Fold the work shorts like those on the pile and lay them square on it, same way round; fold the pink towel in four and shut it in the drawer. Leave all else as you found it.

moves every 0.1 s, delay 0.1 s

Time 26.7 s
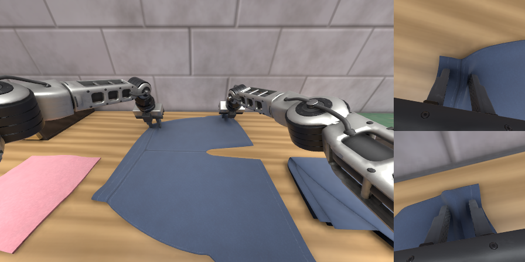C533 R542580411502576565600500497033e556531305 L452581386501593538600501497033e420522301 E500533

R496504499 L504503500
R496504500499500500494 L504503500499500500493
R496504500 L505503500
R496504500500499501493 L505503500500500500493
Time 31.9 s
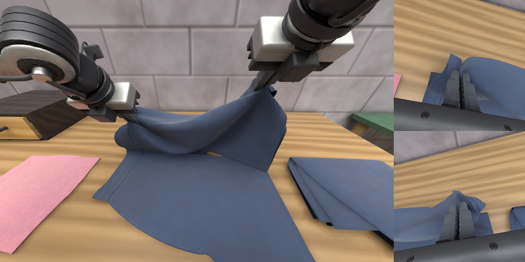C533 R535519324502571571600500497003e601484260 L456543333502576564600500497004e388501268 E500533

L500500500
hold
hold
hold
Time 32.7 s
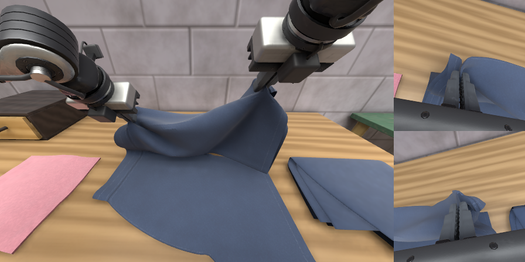C533 R534519324502571571600500497003e601484260 L456543333502577564600500497004e389500268 E500533

hold
hold
hold
hold
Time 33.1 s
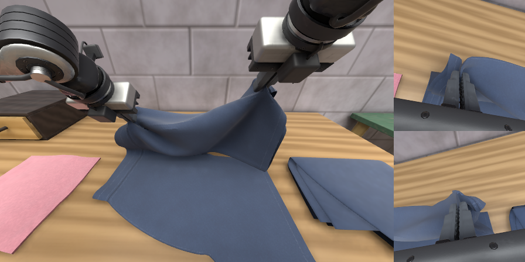C533 R534519324502571571600500497003e601484260 L455543333502577564600500497004e388500268 E500533

hold
hold
hold
hold
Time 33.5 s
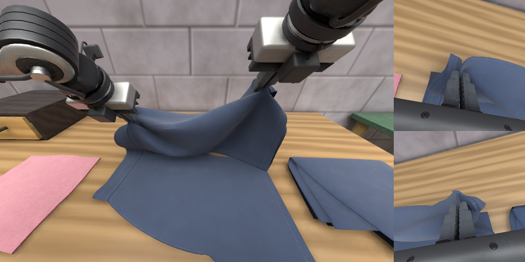C533 R534519324502571571600500497003e601484260 L456543333502577564600500497004e389500268 E500533

hold
hold
hold
hold
hold
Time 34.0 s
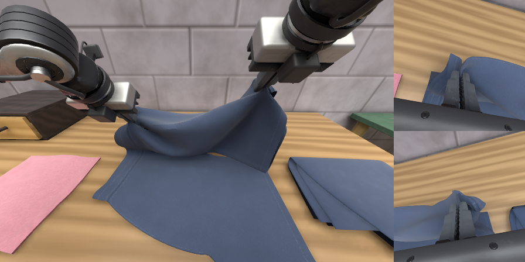C533 R534519324502571571600500497003e601484260 L456543333502577564600500497004e389500268 E500533

hold
hold
hold
R500500501
L500500501 B499500500
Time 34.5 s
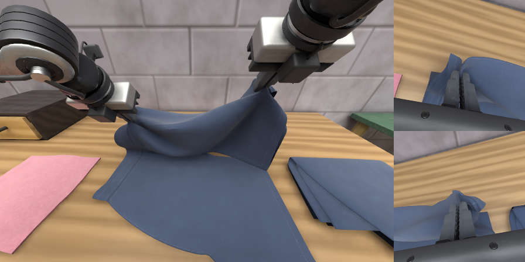C533 R534519324502571571600500497003e601484260 L456543333502577564600500497004e389500268 E500533

R500500502 L500500502 B497500500
R500500503 L500500503 B496500500
R500499504 L500500504 B496500500
R500500506 L500500506 B495500500
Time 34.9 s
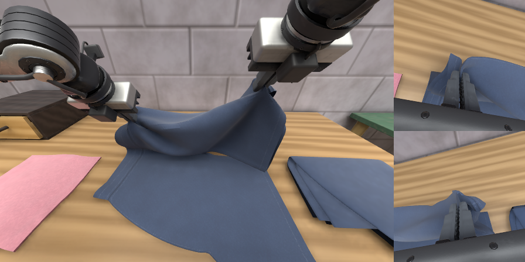C533 R534519325502571570600500497003e601484260 L456543333502577564600500497004e389500268 E500533

R500500507 L500500507 B494500500
R500500507 L500499507 B492500500
R500500508 L499500508 B491500500
R500500509 L500500509 B491500500
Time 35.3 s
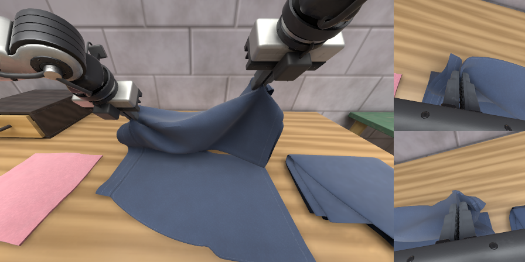C533 R534519328502571571600500497003e600484262 L456543336502577564600500497004e390501270 E500533

R500499510 L500500510 B490500500
R501499511 L500499512 B489500500
R500500511 L500499512 B488500500
R500500512 L500499512 B488500500
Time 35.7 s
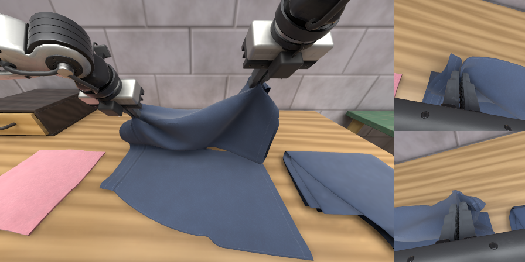C533 R535519332502571570600500497003e599485264 L456543341502577564600500497004e391501271 E500533

R500500513 L500500513 B487500500
R500499514 L500500514e506497505 B486500500
R500500515 L500500515501500500500 B485500500
R500499515 L500499515 B485500500
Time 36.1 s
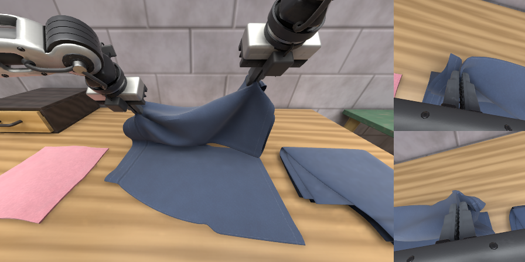C533 R535519338502571570600500497003e598485266 L456543346502577564600500497004e393501274 E500533

R500500515 L500500515 B484500500
R500500516 L500500516 B484500500
R500500516e494499505 L500500516 B484500500
R500500517 L500500517 B483500500
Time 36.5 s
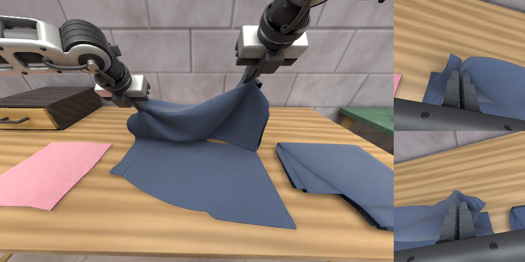C533 R535519344502571570600500497003e596486270 L456543353502577564600500497004e395501277 E500533

R500499517 L500500517 B483500500
R500499517 L500499517 B483500500
R500500518 L500499518 B483500500
R500500518 L500500517 B482500500
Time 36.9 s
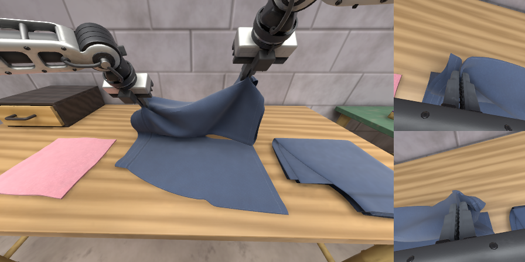C533 R535519352502571570600500497003e593486273 L456543360502576564600500497004e398501280 E500533

R500499517 L500500517 B482500500
R500500517 L500499517 B482500500
R500500517 L500500518 B483500500
R501500517 L500500517 B483500500
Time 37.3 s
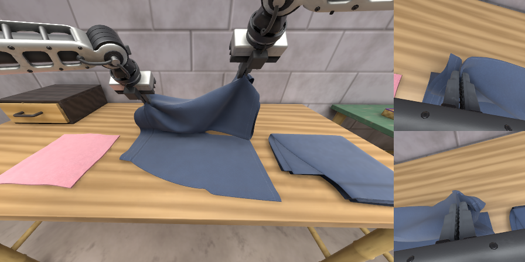C533 R535519359502571570600500497003e590488276 L456543368502577564600500497004e402502284 E500533

R500499517 L500500517 B483500500
R500500516 L500500516 B483500500
R500499516 L500499516 B483500500
R500499516 L500499516 B484500500
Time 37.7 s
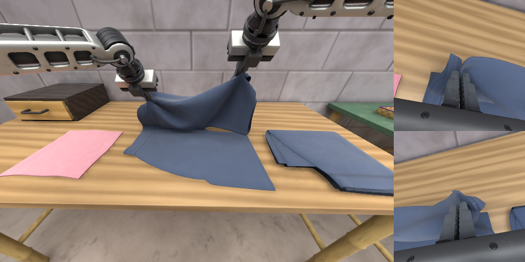C533 R535519367502571570600500497003e587489280 L456543375502576564600500497004e405503287 E500533

R500500515 L500500515 B485500500
R500500515 L500500515e511499506 B485500500
R500500514 L500500515 B486500500
R500499513 L500499514 B486500500
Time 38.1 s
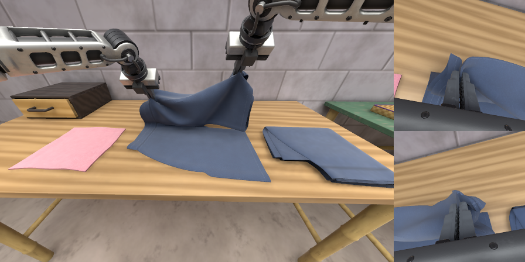C533 R535519373502571570600500497003e584491283 L456543382502577564600500497004e410504290 E500533

R499499513501500500500 L500500513 B487500499
R500500512 L499500512 B488500500
R500500511 L500499511 B489500500
R500500511 L500500510 B489500500
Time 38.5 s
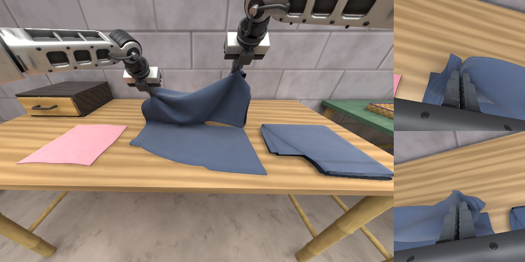C533 R535519379502571571600500497003e581492286 L456542388502576565600500497004e414505293 E500533

R500500510 L500500509 B490500500
R501499508 L500500508 B491500500
R500500508 L500500508 B492500500
R500500507 L500500507 B493500500
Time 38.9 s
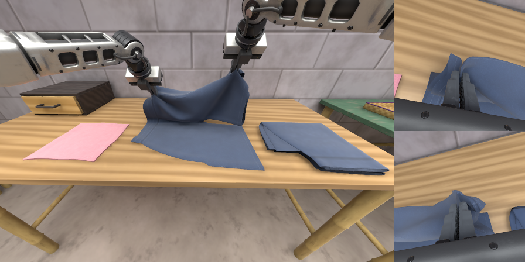C533 R535519383502571571600500497003e578493288 L456543392502576565600500497004e417506295 E500533

R500500506 L500500506 B494500500
R500500505 L500500505 B495500500
R500500503 L500499504 B496500500
R500499502 L500499503 B497500500
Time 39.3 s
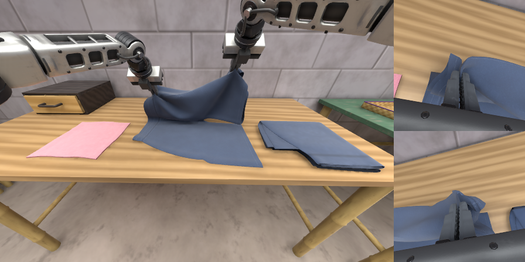C533 R535519386502571571600500497003e576494290 L456543394502576565600500497004e419507296 E500533

R500499502 L500500502
R500500501
hold
hold
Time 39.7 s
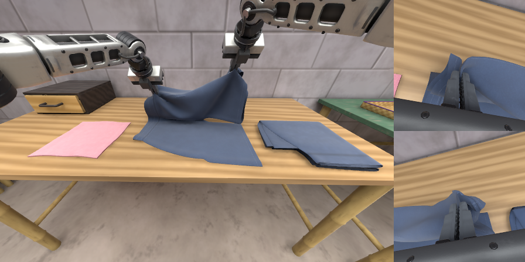C533 R535519387502571571600500497003e575495290 L456543395502576565600500497004e420508297 E500533

hold
hold
hold
R500501488504500500500 L499500493503500500500
R499503477507500500500 L499501486506500500500
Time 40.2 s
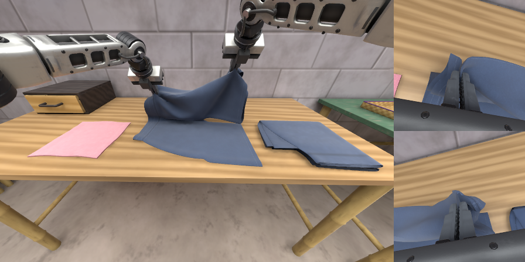C533 R535519386502570571600500497003e575495290 L456543395502576565600500497004e420508297 E500533

R499504471509500499500 L499502482508500500500
R499506473509500499500 L500503484508500500500
R500509474509500500500 L499505485508500500500
R500509474509500500500 L500505485508500500500
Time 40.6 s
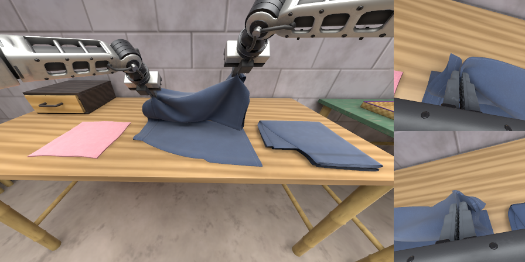C533 R535521375503560580600500497003e586492283 L456544388502568573600500497004e411506292 E500533

R500510474509500500500 L499506485508500500500
R499511475509500500500 L500506485508500500500
R500513476509500500500 L500507485508500500500
R500513476509500500500 L500508486508500500500
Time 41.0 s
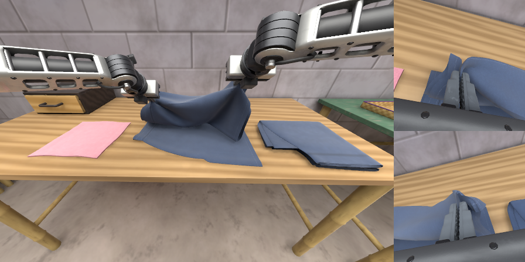C533 R534526364502548588600500497003e593491278 L456546381502559581600500497004e404506287 E500533

R500515477509500500500 L499509486508500499500
R499517478508500500500 L499510487508499499500
R499519480506500500500e503504501 L500511488506500500500
R500520481503500499500 L500511488503500500500
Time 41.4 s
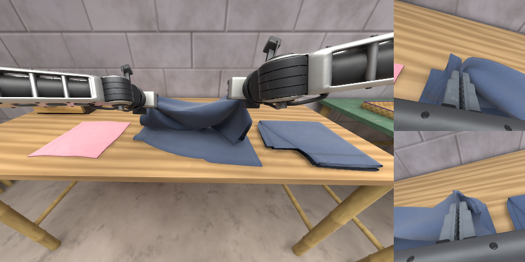C533 R534532354502536593600501497003e597494276 L456550376502549587600500498004e398509285 E500533

R500521481501500499500 L499512489501500500500
R500522482 L500512489
R500523483 L500513490
R500524484499500500500 L499513491
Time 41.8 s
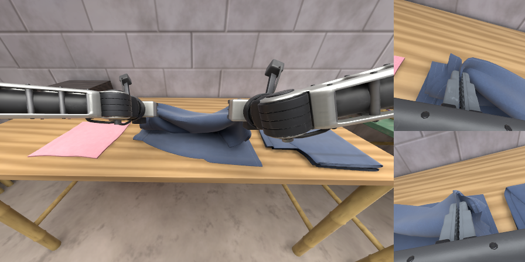C533 R534541346503535594600500497003e598496278 L455555371503547588600500497004e396512284 E500533

R499524485 L500514491e499503500
R499523487499500500500 L501513492
R500514492 L500508495
hold
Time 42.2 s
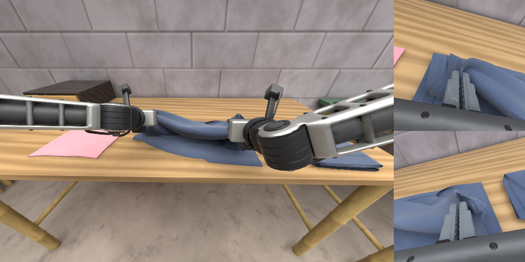C533 R534551340502536593600500498003e597500281 L455561367503547588600500497004e395514284 E500533

hold
R500500500
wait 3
R500511495 L500506497499500500500
R500522491499500500500 L500512494497500500500
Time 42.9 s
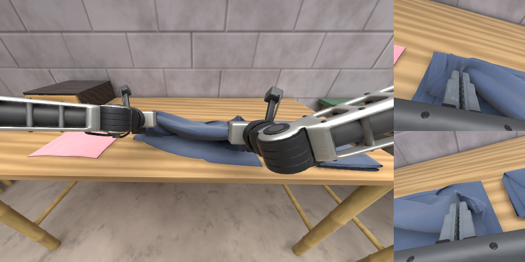C533 R534551340502536593600500497003e597500282 L455561367503547588600500497004e394514283 E500533

R500527490e492510512 L500516493495500500500
R500527490 L500515494494500501500
R500527491 L500515494494500501500
R500527493499500500500 L500514495493499500500
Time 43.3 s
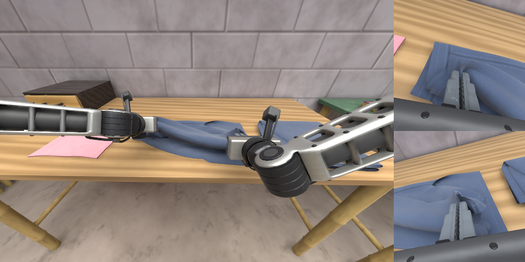C533 R534562336502536593600500498003e594505286 L455567365503553585600500497004e394516284 E500533

R500527494 L500513496493500500500
R500526495499500500500 L500511498494500500500
R500517497 L500507499496500500500
hold
